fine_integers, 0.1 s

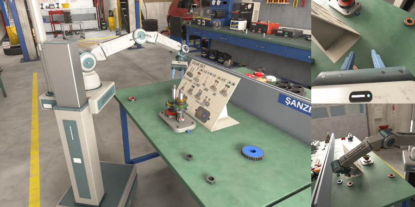R 346 -515 119, -70 12 -71, 16 99 1, 46. Base. Camera -1168 -662 644, 89 17 -43, 18 -98 -2
34569,-51505,11870,-1851,-23513,-869,4600,0,0,0

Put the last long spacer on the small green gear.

33371,-56018,10649,237,-23595,-6,4600,-5,0,1
